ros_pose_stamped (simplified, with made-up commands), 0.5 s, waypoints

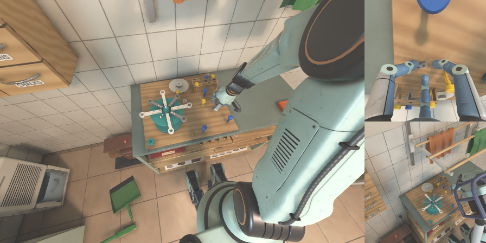R 417 -101 46, 24 11 -96, 22 96 16, 34, tips 0 -25 146, 22 12 146, -21 12 147. Base. Camera 53 194 596, 48 -12 -87, -25 -97 0
pose: {position: {x: 0.4166, y: -0.1008, z: 0.0463}, orientation: {x: 0.118, y: 0.984, z: 0.070, w: 0.113}}
gripper: {position: 0.0336}
thumb: {thumb_x: 0.0000, thumb_y: -0.0248, thumb_z: 0.1463}
index: {index_x: 0.0215, index_y: 0.0125, index_z: 0.1464}
middle: {middle_x: -0.0215, middle_y: 0.0123, middle_z: 0.1466}
base: {forward: 0.0000, left: 0.0000, turn_left: 0.000}

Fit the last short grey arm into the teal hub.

pose: {position: {x: 0.4449, y: -0.1220, z: 0.0597}, orientation: {x: 0.343, y: 0.937, z: 0.049, w: 0.054}}
gripper: {position: 0.0337}
thumb: {thumb_x: 0.0000, thumb_y: -0.0256, thumb_z: 0.1464}
index: {index_x: 0.0212, index_y: 0.0122, index_z: 0.1464}
middle: {middle_x: -0.0224, middle_y: 0.0129, middle_z: 0.1466}
base: {forward: -0.0001, left: 0.0000, turn_left: 0.000}
